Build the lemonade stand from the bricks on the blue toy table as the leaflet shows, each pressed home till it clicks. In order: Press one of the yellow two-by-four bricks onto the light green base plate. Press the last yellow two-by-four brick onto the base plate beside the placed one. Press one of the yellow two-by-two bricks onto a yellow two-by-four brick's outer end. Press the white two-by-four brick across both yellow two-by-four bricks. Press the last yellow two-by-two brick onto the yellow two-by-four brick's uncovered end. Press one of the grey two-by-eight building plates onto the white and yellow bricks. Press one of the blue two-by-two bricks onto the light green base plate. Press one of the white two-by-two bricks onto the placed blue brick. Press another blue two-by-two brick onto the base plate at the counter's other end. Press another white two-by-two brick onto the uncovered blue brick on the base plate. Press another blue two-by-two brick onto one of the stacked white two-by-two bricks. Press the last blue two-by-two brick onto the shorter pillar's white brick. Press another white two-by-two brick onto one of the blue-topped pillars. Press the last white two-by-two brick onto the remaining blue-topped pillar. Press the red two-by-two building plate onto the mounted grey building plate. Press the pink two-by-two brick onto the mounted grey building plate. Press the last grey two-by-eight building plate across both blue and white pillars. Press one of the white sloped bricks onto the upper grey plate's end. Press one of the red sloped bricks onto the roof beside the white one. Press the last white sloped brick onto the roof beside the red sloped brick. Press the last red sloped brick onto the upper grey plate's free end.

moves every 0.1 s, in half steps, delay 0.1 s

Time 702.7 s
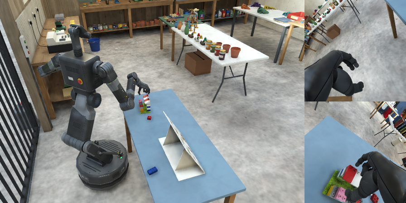C534 R476781699497600500599503517046t515505622i516587623m506544571r490539561l478540555e446757620 L333773772500600500418500442041t515481624i524426625m506425625r490460566l479461560e251724712

R477498497l501499503
R493500499498500501500t500499500r500500502
Rm500500501r500501501
Rr500501501l500500501
Rr500501501
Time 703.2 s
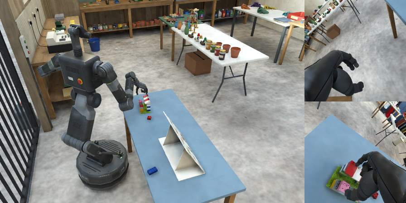C534 R471781699495600499598505518047t515504623i515590624m506543574r490539565l479539559e445758620 L333773772500600500418500442041t515481624i524426625m506425625r490460566l479461560e251724712

R502502499
R502506499
R502510499r500500501
R502512499
R500512500
R500510500
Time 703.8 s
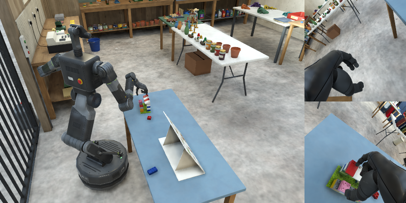C534 R471783699495600499598505518047t515504623i515590624m506543574r490540566l479539560e444758620 L333773772500600500418500442041t515481624i524426625m506425625r490460566l479461560e251724712

R502512499499500503500
R502514499
R499518498498500504500
R498524497499500505500
R498526497497500506500
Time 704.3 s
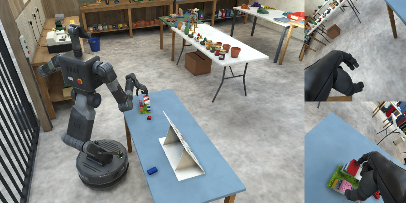C534 R471785699495600499598505517048t515504623i514591624m506543574r490540566l479539560e444758619 L333773772500600500418500442041t515481624i524426625m506425625r490460566l479461560e251724712

Ri501499501
hold
hold
R501502497497500506500i502499501
R501484497499500503500
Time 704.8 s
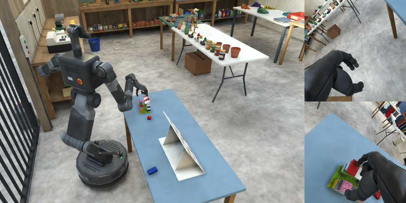C534 R471785699496600500598504517047t515504623i514589624m506543574r490540566l479539560e443758619 L333773772500600500418500442041t515481624i524426625m506425625r490460566l479461560e251724713

R504474500
R504470500
R503462494i499500500
R511452482500500500500e521490497
R530456451e527482462
